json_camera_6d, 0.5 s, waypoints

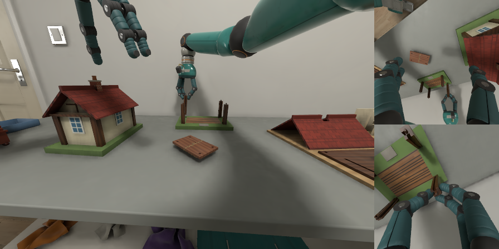R -4 -142 628, -4 95 30, -88 -18 45, 5, tips 0 -13 145, 12 13 146, -12 4 145. L -137 -134 233, 14 86 50, -82 -18 54, 126, tips 0 75 145, 12 -74 147, -12 -74 147. Base. Head -46 18. Camera 183, 0 -95 -31
{"right": {"position": [-0.004, -0.142, 0.628], "rotation": [-0.482, 0.244, -0.842, -0.875, -0.182, 0.448], "gripper": 0.005, "thumb": [0.000, -0.013, 0.145], "index": [0.012, 0.013, 0.146], "middle": [-0.012, 0.004, 0.145]}, "left": {"position": [-0.137, -0.134, 0.233], "rotation": [-0.550, 0.487, -0.679, -0.823, -0.179, 0.539], "gripper": 0.126, "thumb": [0.000, 0.075, 0.145], "index": [0.012, -0.074, 0.147], "middle": [-0.012, -0.074, 0.147]}, "base": [0.000, 0.000, 0.000], "head": [-0.800, 0.314]}

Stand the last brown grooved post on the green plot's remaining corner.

{"right": {"position": [-0.007, -0.134, 0.635], "rotation": [-0.498, 0.249, -0.830, -0.866, -0.190, 0.462], "gripper": 0.000, "thumb": [0.000, -0.010, 0.144], "index": [0.012, 0.008, 0.144], "middle": [-0.012, 0.005, 0.145]}, "left": {"position": [-0.137, -0.134, 0.233], "rotation": [-0.550, 0.487, -0.679, -0.823, -0.178, 0.539], "gripper": 0.126, "thumb": [0.000, 0.075, 0.145], "index": [0.012, -0.074, 0.147], "middle": [-0.012, -0.074, 0.147]}, "base": [0.000, 0.000, 0.000], "head": [-0.800, 0.314]}
